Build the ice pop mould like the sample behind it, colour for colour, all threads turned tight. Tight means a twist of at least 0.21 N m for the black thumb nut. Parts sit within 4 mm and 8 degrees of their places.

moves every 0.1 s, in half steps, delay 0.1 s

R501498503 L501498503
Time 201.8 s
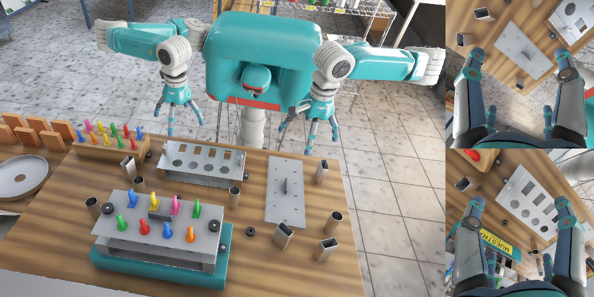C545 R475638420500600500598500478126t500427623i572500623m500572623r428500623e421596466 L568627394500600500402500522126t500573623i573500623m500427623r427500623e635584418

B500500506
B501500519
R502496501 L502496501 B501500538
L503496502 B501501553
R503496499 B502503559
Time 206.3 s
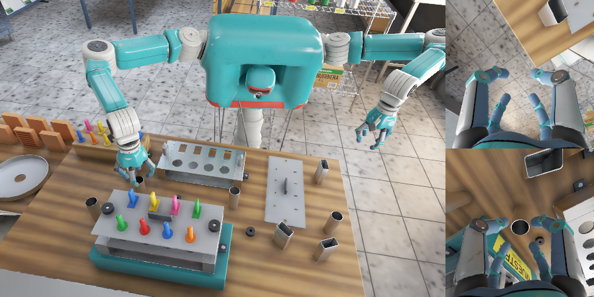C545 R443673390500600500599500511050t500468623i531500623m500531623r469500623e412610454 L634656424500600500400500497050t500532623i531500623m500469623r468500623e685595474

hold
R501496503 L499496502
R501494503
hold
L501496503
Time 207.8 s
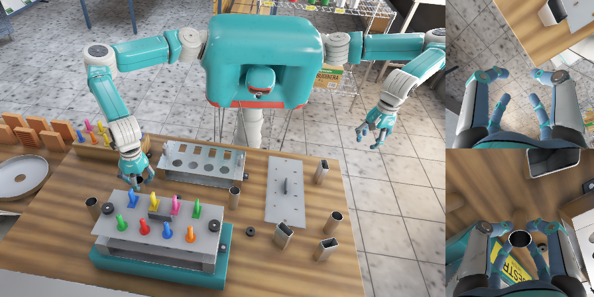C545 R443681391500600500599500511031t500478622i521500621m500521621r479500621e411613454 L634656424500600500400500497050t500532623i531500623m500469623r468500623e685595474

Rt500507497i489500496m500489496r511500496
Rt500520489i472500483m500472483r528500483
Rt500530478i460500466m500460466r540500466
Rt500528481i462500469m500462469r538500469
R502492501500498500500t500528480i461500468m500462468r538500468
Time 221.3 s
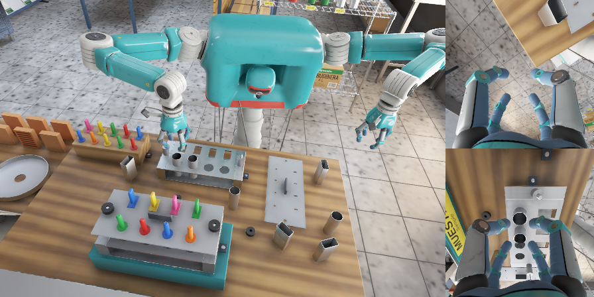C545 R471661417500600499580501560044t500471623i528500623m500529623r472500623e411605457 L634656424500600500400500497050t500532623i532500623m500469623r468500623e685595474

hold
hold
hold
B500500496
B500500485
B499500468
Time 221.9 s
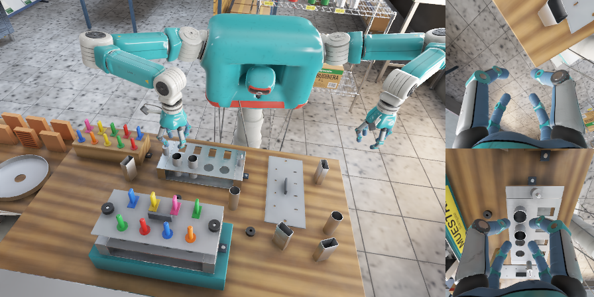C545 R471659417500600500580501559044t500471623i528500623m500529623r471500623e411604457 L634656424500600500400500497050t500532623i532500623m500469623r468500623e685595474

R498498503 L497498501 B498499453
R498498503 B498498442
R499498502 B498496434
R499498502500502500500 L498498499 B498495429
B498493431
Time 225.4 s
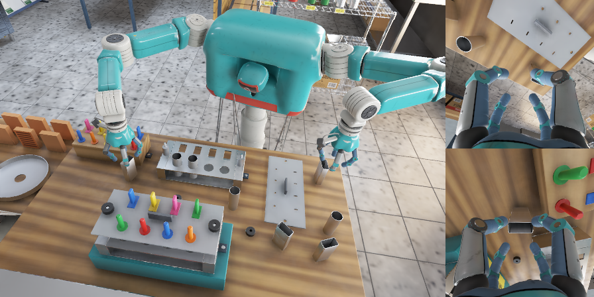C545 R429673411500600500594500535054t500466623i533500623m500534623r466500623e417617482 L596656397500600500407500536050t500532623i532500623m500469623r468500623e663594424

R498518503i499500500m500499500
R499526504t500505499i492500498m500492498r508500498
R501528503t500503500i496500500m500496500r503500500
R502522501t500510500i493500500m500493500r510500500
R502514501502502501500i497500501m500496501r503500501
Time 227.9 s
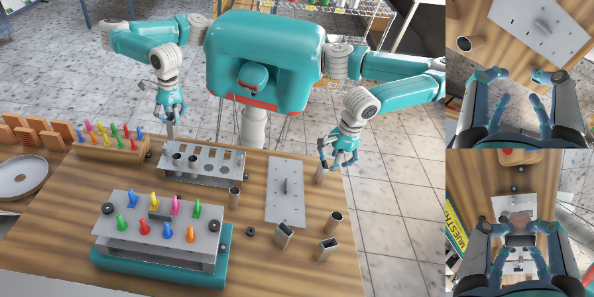C545 R468650432500600500585501553030t500479621i522500621m500522621r478500622e418604483 L597656397500600500407500536050t500532623i532500623m500469623r468500623e663595424

R519560511500490500500
R507538507500492500500
R503510502
R502498501500500500500
hold
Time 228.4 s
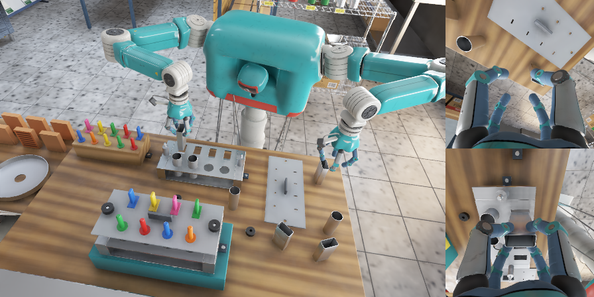C545 R473663435500600500581500559030t500479621i522500621m500522621r478500622e418611481 L597656397500600500407500536050t500532623i532500623m500469623r468500623e663595424

R499498502
R499504502
R501510503
R501512503
R502510501
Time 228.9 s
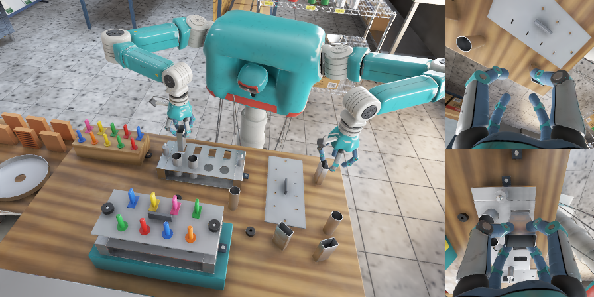C545 R473665435500600500581500559030t500479621i522500621m500522621r478500622e418612481 L597656397500600500407500536050t500532623i532500623m500469623r468500623e663595424

R500508500
R500506500
R501502503
hold
hold
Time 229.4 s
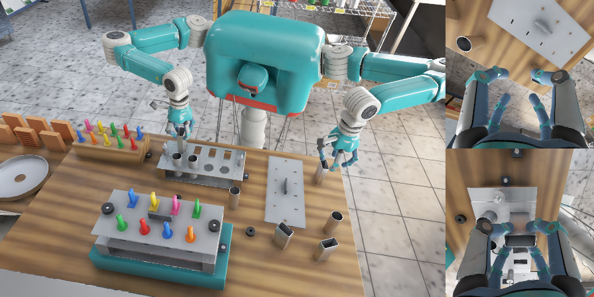C545 R473667435500600500581500559030t500479621i522500621m500522621r478500622e418613481 L597656397500600500407500536050t500532623i532500623m500469623r468500623e663595424

hold
R500518500
R500538500
R501548503
R501548503t500519490i471501484m501471483r529501483
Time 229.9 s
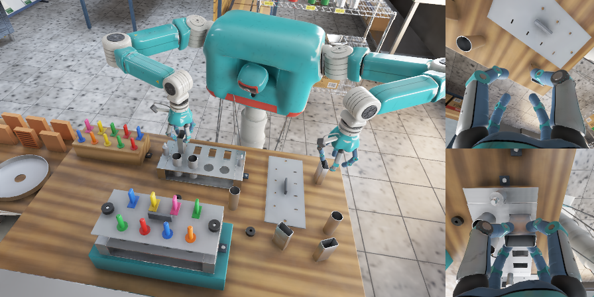C545 R473672435500600500581500559030t500479621i522500621m500522621r478500622e418616481 L597656397500600500407500536050t500532623i532500623m500469623r468500623e663595424

R502534501t500507497i489500496m500489496r511500496
R502516501t500499500i501500500m500501500r499500500
Rt500498500i502500500m500502500r498500500
Rt500497500i503500500m500503500r497500500
hold
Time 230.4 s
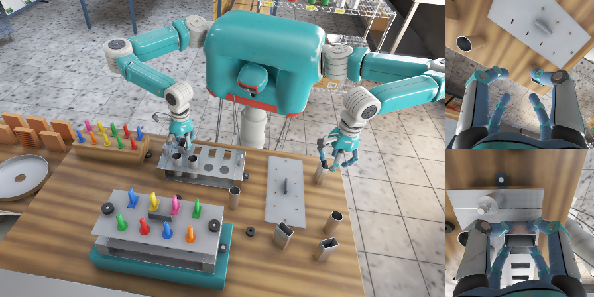C545 R473680435500600500581500559035t500476622i524500622m500524622r475500622e419621481 L597656397500600500407500536050t500532623i532500623m500469623r468500623e663595424

Ri502500500m500502500
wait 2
R499472502 L484504481500494500500t500502500i502500500m500498500r498500500
R496444502 L463514458500488500500
R483434510 L445522438500486500500
R464436524t500499500i501500500m500501500r498500500 L436526427500486500500
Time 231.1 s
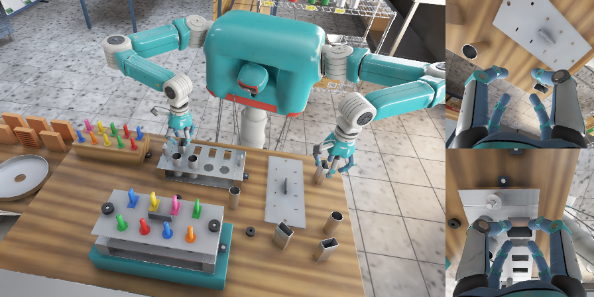C545 R473672435500600500581500559039t500474622i527500622m500527622r474500622e418617481 L591659391500600500405500531053t500533623i533500623m500467623r467500623e659597420

R440444541t500497501i502500501m500502501r497500501 L428526421500486500500e414520441
R421454555t500497501i503500501m500503501r497500501 L424528416497488501500
R412460561t500497501 L423528414497488501500
R410464560r498500500 L426530418500486500500
R416468556 L431528421497486501500
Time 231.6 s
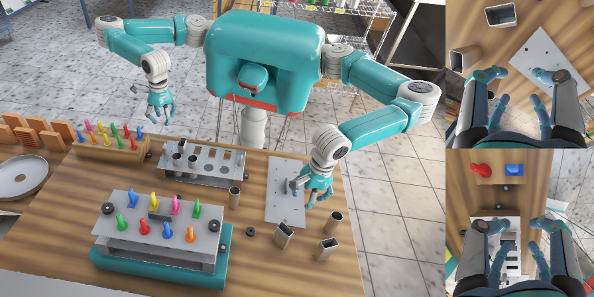C545 R454660448500600500581500559045t500471623i529500623m500529623r471500623e408608500 L572667368500600501402500519053t500534623i533500623m500467623r467500623e636604405

R423474552m500501500 L434524426497486501500
R436484544 L445518438497488501500
R453494533 L458514455499488502500
R475496519 L478506475499492502500
hold
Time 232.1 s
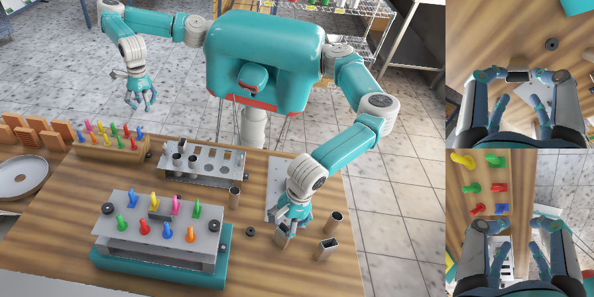C545 R436655459500600500581500559046t500470623i530500623m500530623r470500623e404602523 L557674352500600501400500506053t500534623i533500623m500467623r467500623e611611400

L503496499
hold
L502500501
L502508501
L502518501t500499500
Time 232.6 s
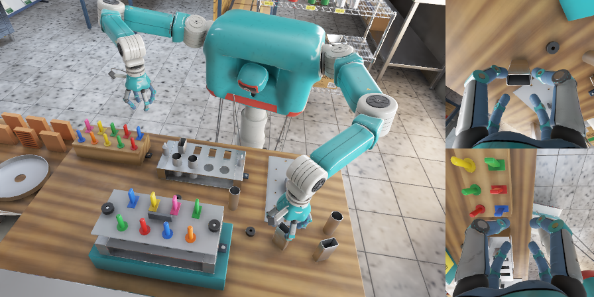C545 R436655460500600500581500559046t500470623i530500623m500530623r470500623e404602524 L557674351500600500400500506054t500534623i533500623m500467623r467500623e609612400

L502526501498498499500t500495499i493500499m500507499r507500499
L503528499t500496500i497500500m500503500r503500500
L502522501t500490500i490500500m500510500r510500500
L502514501t500489496i485500495m500515495r515500495
L502506501t500498500i498500500m500502500r502500500
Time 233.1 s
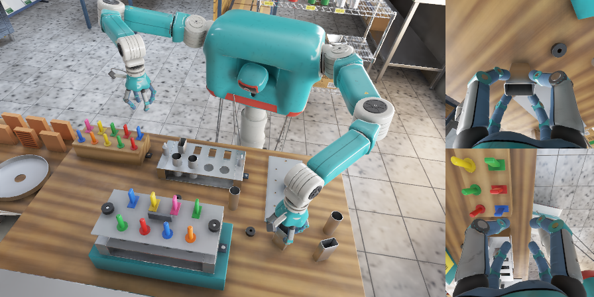C545 R436655459500600500581500559046t500470623i530500623m500530623r470500623e404602524 L557681351500600500400500505039t500526623i527500623m500473623r473500623e609615400

Lt500497499i496500499m500504499r504500499
Lt500483493i478500490m500522490r522500490
Lt500471483i462500474m500538474r538500474
Lt500469479i459500467m500541467r541500467
Lt500472482i462500471m500538471r538500471
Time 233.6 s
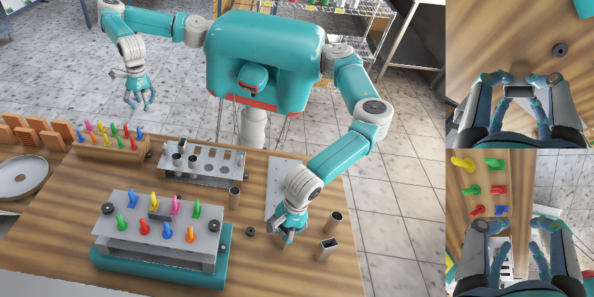C545 R436655459500600500581500559046t500470623i530500623m500530623r470500623e404602524 L557682351500600500400501505030t500521622i522500622m500478622r478500622e609616400

L499492502t500475485i464500475m500536475r536500475
L493468510499506502500t500476485i465500476m500535476r535500476
L485442521499512502500t500477486i466500477m500534477r534500477
L467426545500518500500t500477487i467500478m500533478r533500478
R501498503 L448422566501522498500
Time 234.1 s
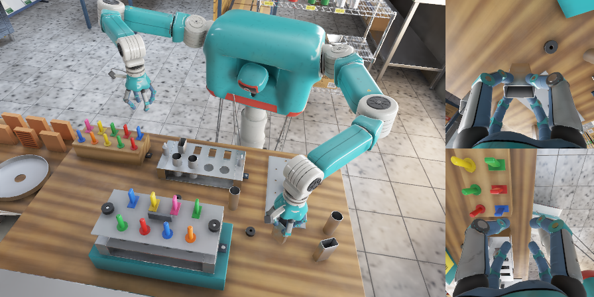C545 R436655459500600500581500559046t500470623i530500623m500530623r470500623e404602524 L555674354500600499401500511030t500521621i522500622m500478622r478500622e610613400

L437424581501524498500t500478487i467500479r533500479
L433430587500524500500
L429440592500524500500
L426452594500524500500i468500479m500532479r532500479
L422464597500524500500
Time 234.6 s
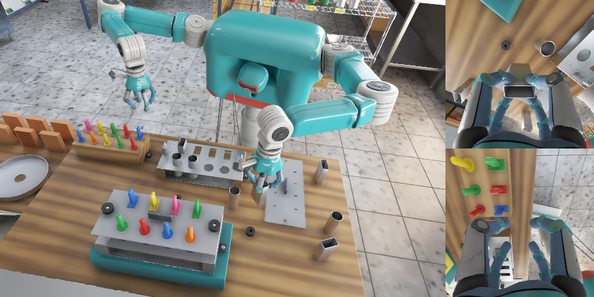C545 R436655460500600500581500559046t500470623i530500623m500530623r470500623e404602524 L536656376500600499406501533030t500521621i522500622m500478622r478500622e605602401

L421472598500524500500e438476513
Re502490501 L421480601501524498500
L421488601503524499500
L419494600502524501500
L419498600500524500500
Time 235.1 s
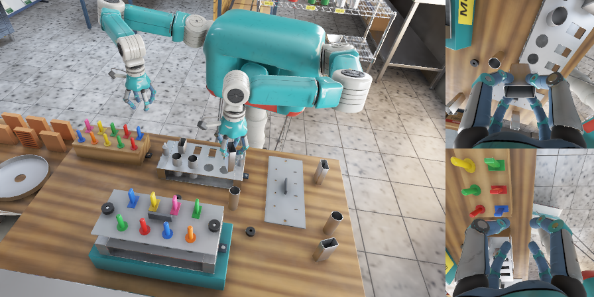C545 R436655460500600500581500559046t500470623i530500623m500530623r470500623e404601524 L514651403500600500416500554030t500521621i522500622m500478622r478500622e588597405

L418502602500524500500
L422508599500524500500
L433524587499524502500
L444540571499524502500
L464552546500524500500
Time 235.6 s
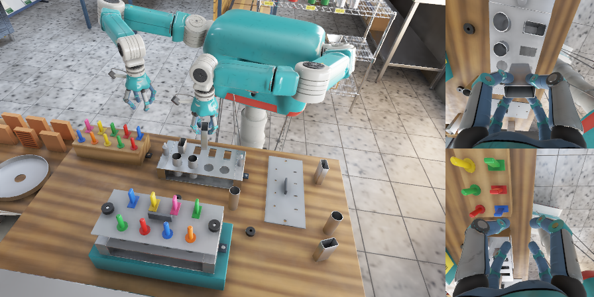C545 R436655460500600500581500559046t500470623i530500623m500530623r470500623e404601524 L494655428500600499430501572030t500521621i522500622m500478622r478500622e566598415

L480552525502524501500
L493532510
L498508503500504500500
L501498503
hold
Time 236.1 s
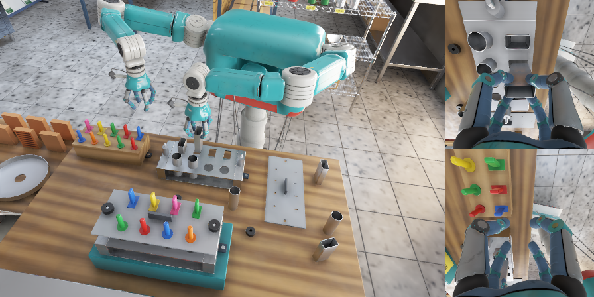C545 R436655460500600500581500559046t500470623i530500623m500530623r470500623e404601524 L489664433500600500440500580030t500521621i522500622m500478622r478500622e559604419

hold
hold
hold
L502496501
hold
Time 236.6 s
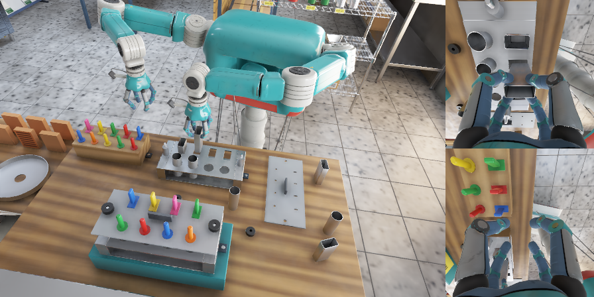C545 R436655460500600500581500559046t500470623i530500623m500530623r470500623e404601524 L489664433500600500440500580030t500521621i522500622m500478622r478500622e559604419

hold
hold
L497500498499500502500
L493502495
L494502498497500501500
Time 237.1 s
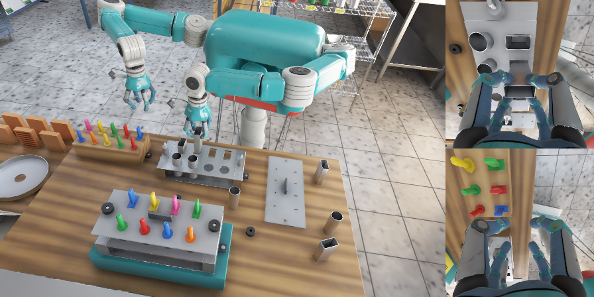C545 R436655460500600500581500559046t500470623i530500623m500530623r470500623e404601524 L489665432500600499440500580030t500521621i522500622m500478622r478500622e559604419

L497502501
L500504500
L502508501
L502508501
L502506501
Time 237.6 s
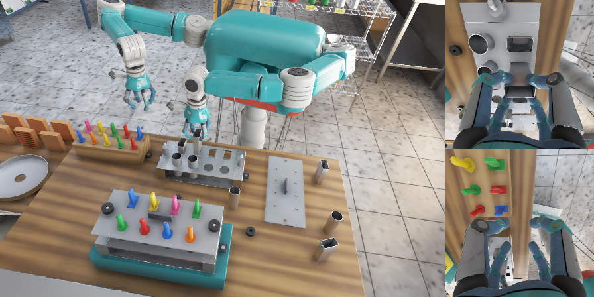C545 R436655460500600500581500559046t500470623i530500623m500530623r470500623e404601524 L488667432500600498440501580030t500521621i522500622m500478622r478500622e558605419

hold
hold
Lt500479488
hold
L499500502
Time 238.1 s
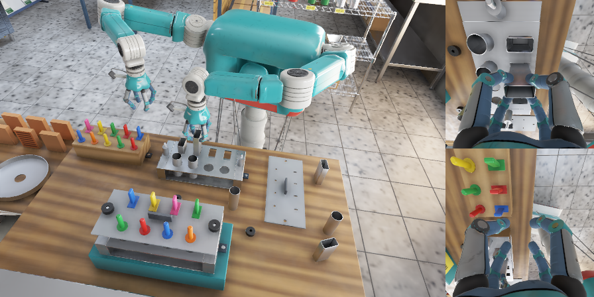C545 R436655460500600500581500559046t500470623i530500623m500530623r470500623e404601524 L488668432500600498440501580030t500521621i522500622m500478622r478500622e559606419

L499518502
L502536501
L502546501
L502548501t500483492i474500486m500526485r526500486
L499534502t500494497i491500496m500510496r510500496
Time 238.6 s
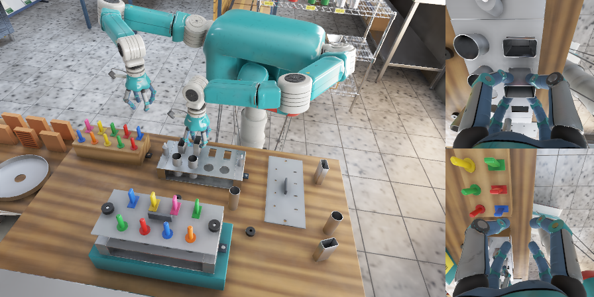C545 R436655460500600500581500559046t500470623i530500623m500530623r470500623e404601524 L488676432500600498440501580030t500521621i522500622m500478622r478500622e558610419

L500516500t500501500i501500500m500499500r499500500
L501504503t500502500i502500500m500498500r498500500
Lt500503500i503500500m500497500r497500500
Li503500500m500497500r497500500
Lt500502500
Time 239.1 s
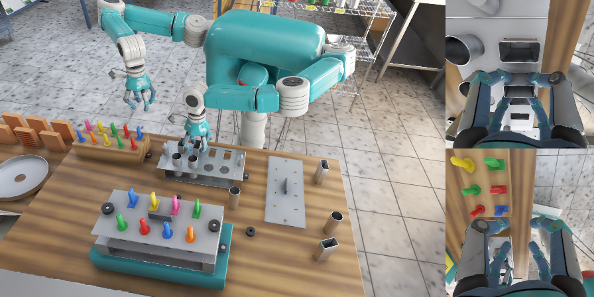C545 R436655460500600500581500559046t500470623i530500623m500530623r470500623e404601524 L488680432500600498440501580037t500525622i525500622m500475622r475500622e558613419

hold
Lm500499500
L502492501t500503501i503500501m500497501r497500501
L502472501t500504501i504500501m500496501r496500501
L502450497t500504501i504500501
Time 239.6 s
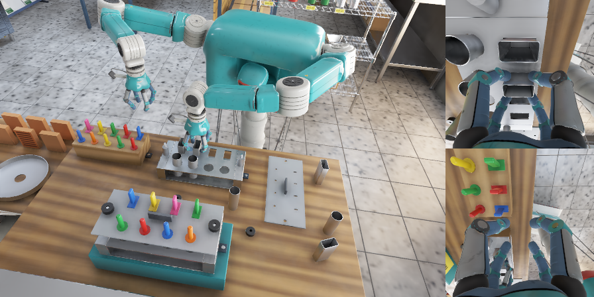C545 R436655460500600500581500559046t500470623i530500623m500530623r470500623e404601524 L488679432500600498440501580042t500528622i528500622m500472623r472500622e558613419

L514448480m500497500r497500500
L528460459t500502500
L545476434502500501500i501500500m500499500r499500500
L558488416
L563494408
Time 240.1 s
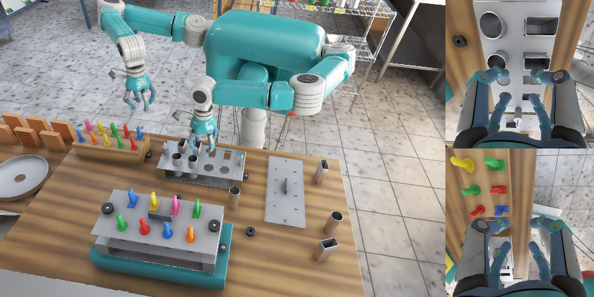C545 R436655460500600500581500559046t500470623i530500623m500530623r470500623e404601524 L496670421499600499440500580049t500532623i531500623m500469623r469500623e565607414

L562498406
L561502408501502498500
L561504411
L559504414
L551504421
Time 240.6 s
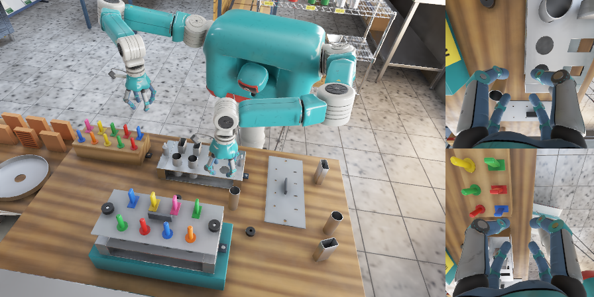C545 R436655460500600500581500559046t500470623i530500623m500530623r470500623e404601524 L513671396500600500441500581050t500532623i531500623m500469623r469500623e582608405

L543508437
L532512454
L516508477500500500500
hold
hold
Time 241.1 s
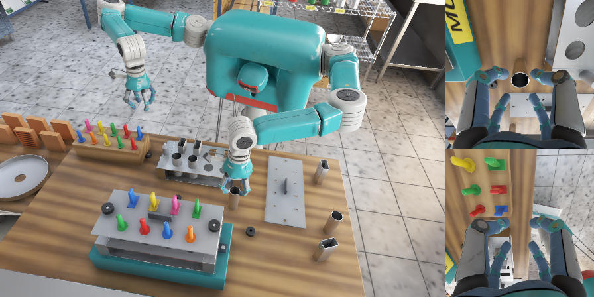C545 R436655460500600500581500559046t500470623i530500623m500530623r470500623e404601524 L521673383500600500441500581050t500532623i531500623m500469623r469500623e590610402

L501496503
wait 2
L502508501
L502518501500498500500
L503528502t500494499i491500498m500509498r508500498
L503530502t500497500i497500500m500503500r503500500
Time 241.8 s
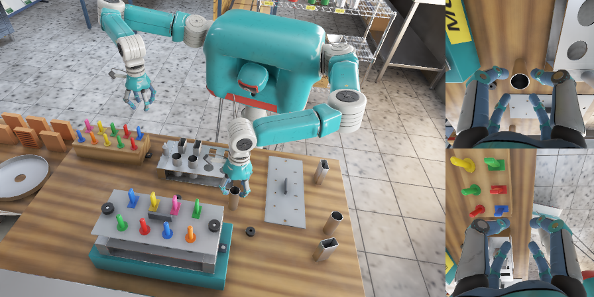C545 R436655460500600500581500559046t500470623i530500623m500530623r470500623e404601524 L521676383500600500441500580050t500532623i531500623m500469623r469500623e590612402

L503526502t500490500i490500500m500510500r510500500
L502516501t500494498i491500497m500509497r509500497
Lt500481492i473500487m500527487r527500487
Lt500499501i497500501m500503501r503500501
Lt500494499i490500497m500509498r508500498
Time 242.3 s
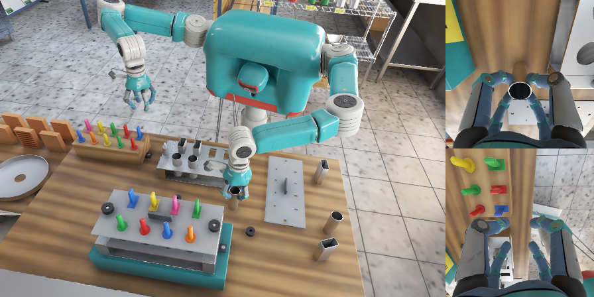C545 R436655460500600500581500559046t500470623i530500623m500530623r470500623e404601524 L522682383500600500440500580029t500522621i521500621m500480621r480500620e590615402

Lt500481490i473500484m500526485r526500485
Lt500470478i460500466m500539466r539500467
Lt500472480i462500468m500538468r538500469
L501492503t500473482i463500471m500536471r536500472
L497466508t500472481i462500468m500538469r538500469
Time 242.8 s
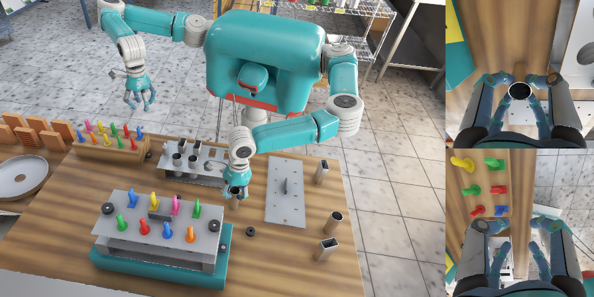C545 R436655460500600500581500559046t500470623i530500623m500530623r470500623e404601524 L522682383500600500440500580026t500520621i520500621m500481621r481500621e590615402

L492436512t500472480i461500467m500538467r538500468
L481412528
L467406548
L451422568
L441448583
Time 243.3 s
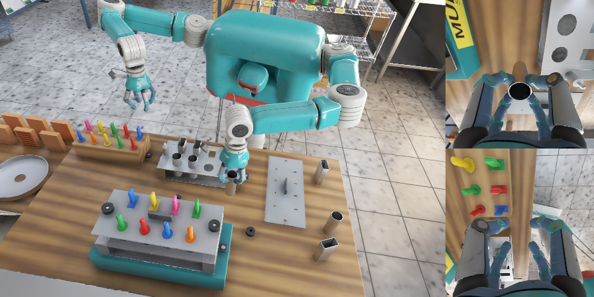C545 R436655460500600500581500559046t500470623i530500623m500530623r470500623e404601524 L517665389500600500440500580026t500520621i519500621m500481621r481500621e588606403

L436476590
L436496587
L452518567
L469528542
L488520518
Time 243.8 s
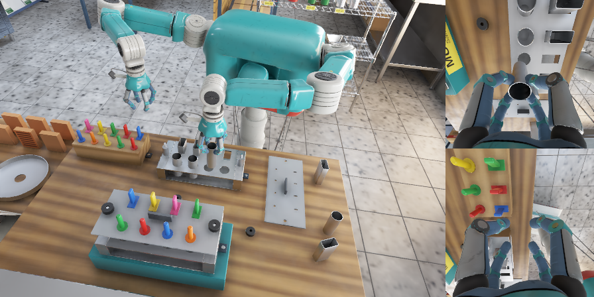C545 R436655460500600500581500559046t500470623i530500623m500530623r470500623e404601524 L501660410500600500440500580026t500520621i519500621m500481621r481500621e573603410

L498506506
hold
hold
L503504499
L503512499501500503500
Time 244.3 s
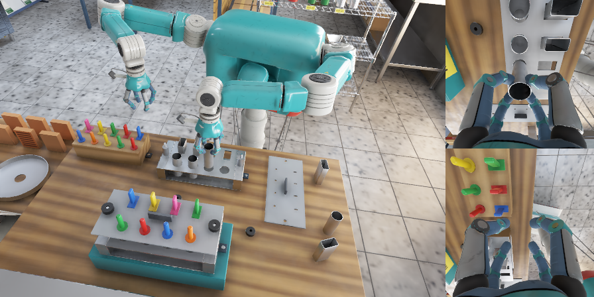C545 R436655460500600500581500559046t500470623i530500623m500530623r470500623e404601524 L500663412500600500440500580026t500520621i519500621m500481621r481500621e571604410

L503514499
L502510501
L501508503
L501506503
L502502501
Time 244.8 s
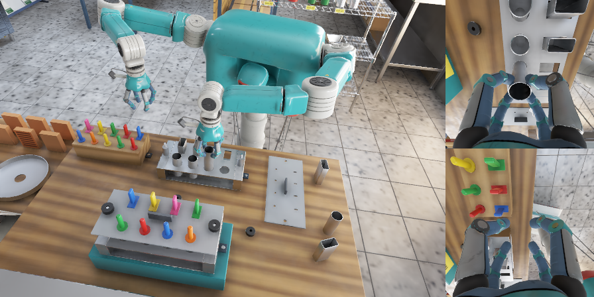C545 R436655460500600500581500559046t500470623i530500623m500530623r470500623e404601524 L500667412499600500440499580026t500520621i519500621m500481621r481500621e572606410

hold
hold
L499516502
L499538502
L502550501
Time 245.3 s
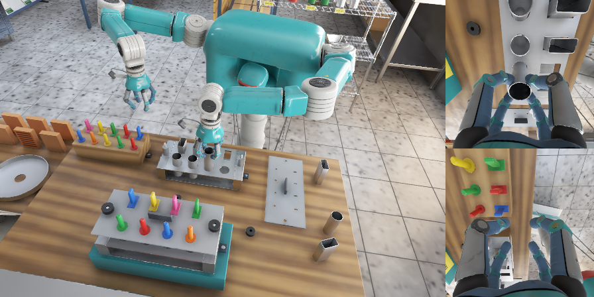C545 R436655460500600500581500559046t500470623i530500623m500530623r470500623e404601524 L500669412499600500440499580026t500520621i519500621m500481621r481500621e572608410

L502548501t500478486i468500477m500532477r531500478
L501532503t500492497i487500495m500513495r512500495
L499516502t500501500i501500500m500499500r499500500
Lt500502500i502500500m500498500r498500500
Lt500503500i502500500m500497500r498500500
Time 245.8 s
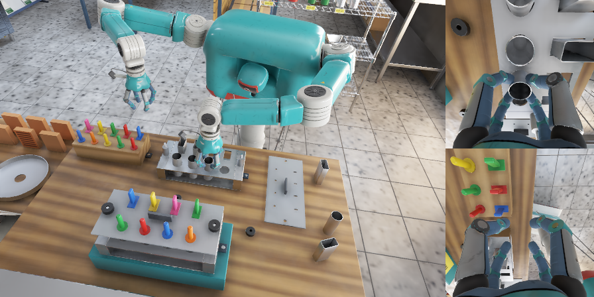C545 R436655460500600500581500559046t500470623i530500623m500530623r470500623e404601524 L500680412499600500440499580029t500522622i521500622m500480622r479500621e571614410

L502498501i502500500r498500500
hold
Lt500500499
Lt500501500i503500500m500497500r498500500
L502492501t500505501i506500501m500493501r494500501
L503468499500498500500t500508501i509500501m500491501r491500501
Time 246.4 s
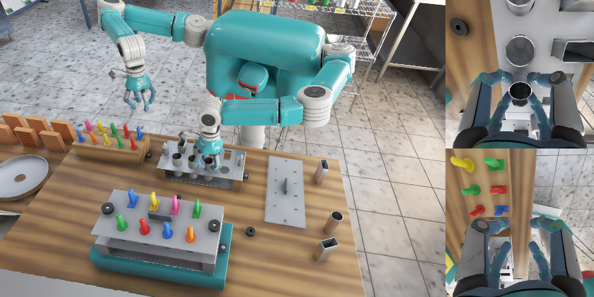C545 R436655460500600500581500559046t500470623i530500623m500530623r470500623e404601524 L500680412499600500440499580035t500525621i524500622m500476622r476500621e571614410

L508444496500496500500t500507501m500492501r492500501
L529446479500494500500
L553462459500490500500t500502501r497500501
L576480438500488500500i502500500
L591490427500488500500
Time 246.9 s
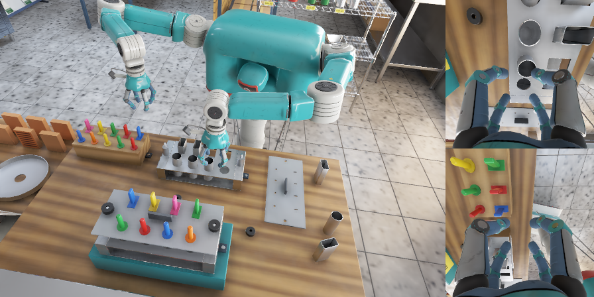C545 R436655460500600500581500559046t500470623i530500623m500530623r470500623e404601524 L506670407499600500436499577052t500533623i532500623m500467623r467500623e578608407

L598496421500488500500
L599498420501488498500
L599500420501488498500
L598498421500488500500e579492494
L598498421498488499500
